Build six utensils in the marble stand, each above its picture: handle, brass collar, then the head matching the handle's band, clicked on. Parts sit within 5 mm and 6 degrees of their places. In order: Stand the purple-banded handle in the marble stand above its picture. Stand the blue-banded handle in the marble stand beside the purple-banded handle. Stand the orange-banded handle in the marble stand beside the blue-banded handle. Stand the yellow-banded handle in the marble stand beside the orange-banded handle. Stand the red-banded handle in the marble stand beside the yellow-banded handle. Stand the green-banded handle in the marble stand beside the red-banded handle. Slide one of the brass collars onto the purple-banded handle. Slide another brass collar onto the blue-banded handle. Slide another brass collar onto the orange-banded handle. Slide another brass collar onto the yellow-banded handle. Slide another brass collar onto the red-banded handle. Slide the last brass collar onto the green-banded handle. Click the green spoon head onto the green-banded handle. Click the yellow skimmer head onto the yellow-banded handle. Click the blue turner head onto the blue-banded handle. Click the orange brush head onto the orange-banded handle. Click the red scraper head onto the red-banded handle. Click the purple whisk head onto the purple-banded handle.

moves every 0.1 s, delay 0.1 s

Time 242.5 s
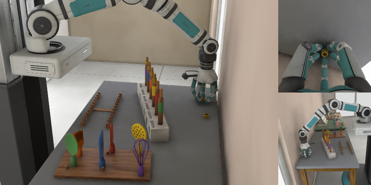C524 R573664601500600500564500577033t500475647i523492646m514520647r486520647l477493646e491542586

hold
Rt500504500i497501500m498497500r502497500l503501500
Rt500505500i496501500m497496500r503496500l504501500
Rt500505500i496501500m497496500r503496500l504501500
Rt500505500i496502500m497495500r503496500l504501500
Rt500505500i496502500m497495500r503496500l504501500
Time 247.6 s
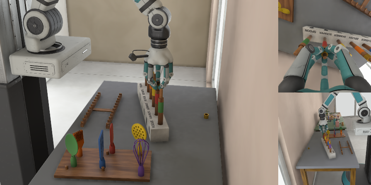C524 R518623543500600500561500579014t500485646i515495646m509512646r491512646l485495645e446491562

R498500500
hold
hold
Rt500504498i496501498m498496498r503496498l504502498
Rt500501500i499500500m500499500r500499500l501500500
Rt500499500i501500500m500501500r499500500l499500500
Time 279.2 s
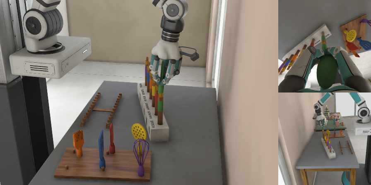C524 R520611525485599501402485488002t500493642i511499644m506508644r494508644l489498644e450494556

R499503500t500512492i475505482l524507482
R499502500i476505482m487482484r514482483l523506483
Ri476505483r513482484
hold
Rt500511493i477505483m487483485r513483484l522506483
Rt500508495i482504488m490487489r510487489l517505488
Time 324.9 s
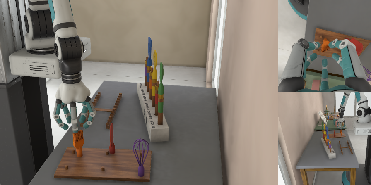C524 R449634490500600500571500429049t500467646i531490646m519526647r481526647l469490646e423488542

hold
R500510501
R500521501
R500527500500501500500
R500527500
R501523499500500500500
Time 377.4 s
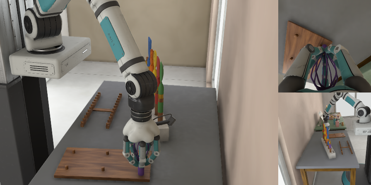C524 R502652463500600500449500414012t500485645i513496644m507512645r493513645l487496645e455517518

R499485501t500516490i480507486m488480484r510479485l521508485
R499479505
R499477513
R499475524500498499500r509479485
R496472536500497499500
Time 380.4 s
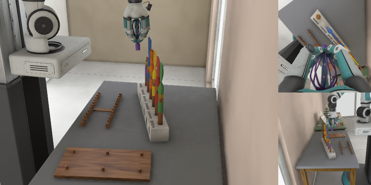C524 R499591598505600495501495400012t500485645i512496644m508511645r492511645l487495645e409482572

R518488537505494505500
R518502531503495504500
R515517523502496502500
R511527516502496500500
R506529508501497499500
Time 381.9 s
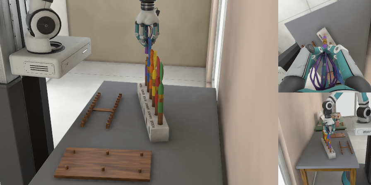C524 R509604617500600500514500401012t500486645i513496644m508511645r491511645l487495645e431485582

Rm489479484r511479483l521511484
Rt500514491i481503488m485481483r520488485l520508485
Rt500507496i484506488m483484484l518508486
Rm482486485r518490488
R499499499500501500500t500506496i485506488m483487486l517507487
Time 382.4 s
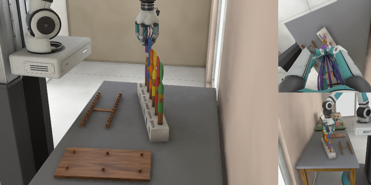C524 R509603617500600500514500401006t500493641i508497642m512506644r487504643l492496643e431485582

R499501500500504499500i485505489
R499504500500508498500r518489487l516507487
R499508500500511497500t500491505i505498503m497504501r505507502l496500502
R499511500499511497500t500497502i496501498m491496495r510499497l505503497
R500511500499507498500t500504498i487504492m486487489r516491491l514507491
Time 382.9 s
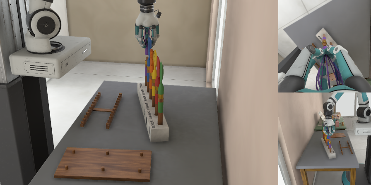C524 R509606617503600499501499400011t500490642i511496644m512510646r487508645l488494645e431485582

R499509500500503499500t500510494i480507486m482482483r518484485l521509485
R499508499i482506487m482483484
R499510498t500507496i484505489m482485486r517487487l518507487
R499511499m483486487r517488488l517507488
R499509499t500506497i485505490r516489488l516507488
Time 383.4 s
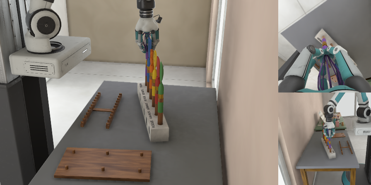C524 R509612617504600499496499400008t500492641i509497643m512507645r488506644l490495644e434486584

R499509499i486505490m483487487
R499510499t500504497m484490488r516490489l513507490
Ri489504492m485491490r516491490l512506491
Rt500503498r516492491l512506492
R499501498t500504498r516491490l513506491
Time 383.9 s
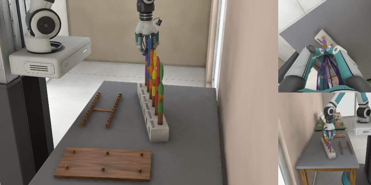C524 R509615618504600499496499400008t500492641i508496643m512505644r486505644l491495644e436487585

R499497498t500506497i487505490m484490489r517490489l515507489
R499493498t500507496i486506490m483489488r517489488
R499490498r517489488l516507489
R499492499m484488488
Rt500506497i487505491r516489489l515507490
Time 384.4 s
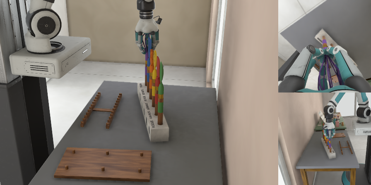C524 R509612617504600499496499400008t500492642i508497643m512507645r487506644l491496644e434486584

Rt500500501i495503497m488494494r511495494l507504495
Rt500491505i507499504m495504502r503506502l494501503
Rt500492504i507500503m494504501r503505501l495501502
R499501499t500496501i501502500m492499498r506501499l500503499
R499503498t500502498i496503497m491496495r508497496l505504497
Rt500508495i489505493m487491491r512491492l512506493
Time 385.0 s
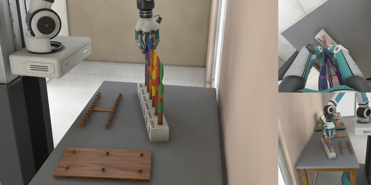C524 R509612618504600499496499400015t500485645i514496646m511509647r486509646l487496646e434486584

Rt500512493i483507488m483486486r516487487l517507488
Rt500509495i487507491m484488488r516488489l513506491
Rt500501500i498503499m489495495r510496496l502502499
Rt500496502i504501502m493500498r507501499l496500502
Ri504501502m492500498l496501502
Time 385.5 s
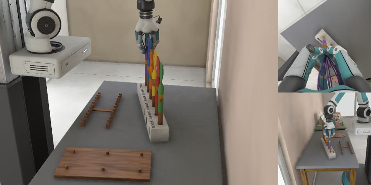C524 R509612618504600499496499400012t500488643i509497643m511508646r485508645l493498643e434486584

Ri504502501m493500498r505500499l496501502
Rt500492502i510500502m497506500r501505500l490499503
Rt500481502i522496503m506517501r493516501l476495504
Rt500478501i528493502m511524501r488523501l471493502
Rt500480501i522493501m513524501r489522501l476493501
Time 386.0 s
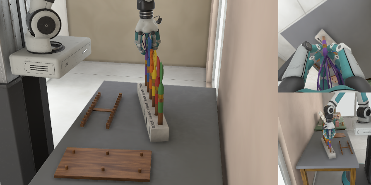C524 R509613617504600499496499400033t500473646i525494647m512517646r482517646l477495647e434486584

Rt500488500m509513500r494514500l486495500
Ri505498500r499506500l494497500
Ri501499500
Rm501500500
Ri499499499m501500500
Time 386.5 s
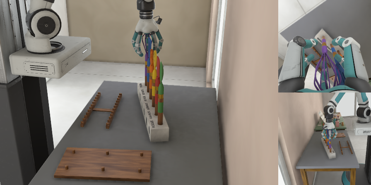C524 R509613617504600499496499400069t500457646i542488647m523534647r474534647l459488647e435486584

Rm501500500
Rm501500500r501500500l501499499
Ri499499500m501500500
hold
hold
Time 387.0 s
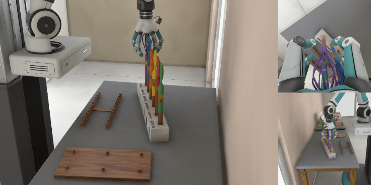C524 R509613617504600499496499400069t500457646i541487646m524534647r475534647l460487646e435486584

hold
hold
R499486499
R499472499
R498458499
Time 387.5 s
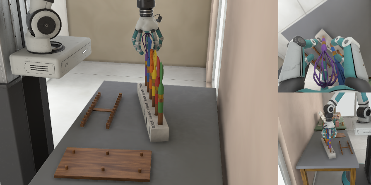C524 R509609617504600499496499400069t500457646i540487647m525534647r475534647l460487646e433486583

R498450500
R499445500
R500445499
R500448499
R499454499
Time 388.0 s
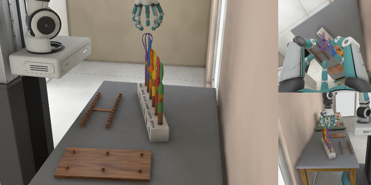C524 R509581617505600499496499400069t500457646i540487647m525534647r475534647l460487646e421483578

R499465499
R499477499
R499489499
hold
hold
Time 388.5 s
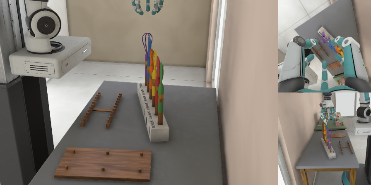C524 R509567617504600499496499400069t500457646i540487647m525534647r475534647l460487646e416482576

hold
R499499499
hold
hold
hold
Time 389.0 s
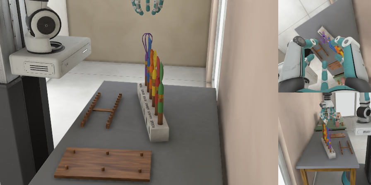C524 R509567617504600499496499400069t500457646i540487647m525534647r475534647l460487646e417482576

hold
hold
hold
hold
hold
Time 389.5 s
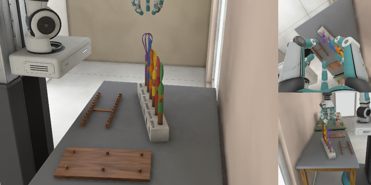C524 R509567617504600499496499400069t500457646i540487647m525534647r475534647l460487646e417482576

done
